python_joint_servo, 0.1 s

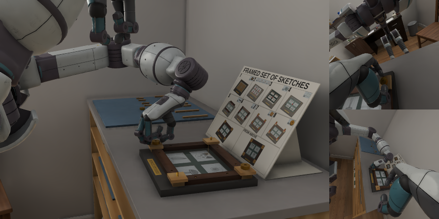R joints 140 98 -44 120 132 -103 -4, 342 -444 383, 0 0 -100, 71 71 0, 16, tips 24 32 133, 26 84 135, 8 55 93. L joints 135 18 -98 97 135 -87 -95, 563 -98 45, -1 1 -100, 99 17 -1, 17, tips 24 -32 133, 26 -84 135, 9 -54 92. Torso joints 280. Base. Camera 167 -1109 427, 38 89 -24, 92 -39 0
right.servo_j([2.436, 1.713, -0.761, 2.090, 2.306, -1.797, -0.065])
right.gripper.move(0.016)
right.move_thumb(0.024, 0.032, 0.133)
right.move_index(0.026, 0.084, 0.135)
right.move_middle(0.008, 0.055, 0.093)
left.servo_j([2.357, 0.308, -1.702, 1.694, 2.364, -1.519, -1.651])
left.gripper.move(0.017)
left.move_thumb(0.024, -0.032, 0.133)
left.move_index(0.026, -0.084, 0.135)
left.move_middle(0.009, -0.054, 0.092)
torso.move(0.280)
base.move(0.000, 0.000, 0.000)

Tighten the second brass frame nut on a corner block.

right.servo_j([2.432, 1.720, -0.769, 2.095, 2.305, -1.791, -0.072])
right.move_middle(0.009, 0.055, 0.093)
left.servo_j([2.362, 0.403, -1.721, 1.771, 2.355, -1.285, -1.382])
left.move_thumb(0.024, -0.032, 0.134)
left.move_middle(0.009, -0.055, 0.093)
torso.move(0.284)
